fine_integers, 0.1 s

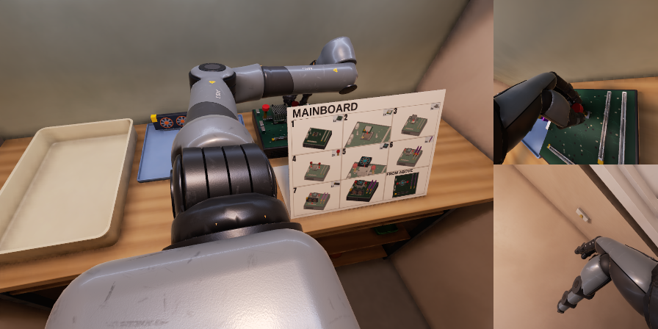R 514 -296 405, 79 61 -4, 61 -79 8, 96, tips 17 -13 122, 29 106 123, 6 107 125, -18 107 121. L 363 712 122, 1 0 -100, 63 -78 1, 19, tips 17 -28 124, 25 -63 126, 6 -65 125, -13 -40 66. Head 79 49. Camera 66 77 579, 13 64 -76, 98 -19 0
51352,-29576,40487,-18871,-7255,-18525,9600,1684,-1268,12194,2906,10595,12350,560,10699,12462,-1797,10678,12109,36338,71195,12206,29578,10473,144,1903,1663,-2828,12431,2493,-6300,12568,560,-6462,12492,-1308,-3994,6642,13767,8554

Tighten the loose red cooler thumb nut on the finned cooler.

51306,-29567,40517,-18860,-7254,-18537,9600,1682,-1266,12195,2905,10594,12351,560,10697,12462,-1797,10676,12109,36227,71221,12287,29594,10195,72,403,1763,-3328,12230,2493,-5900,12368,560,-6362,12392,-1314,-3993,6652,13738,8556
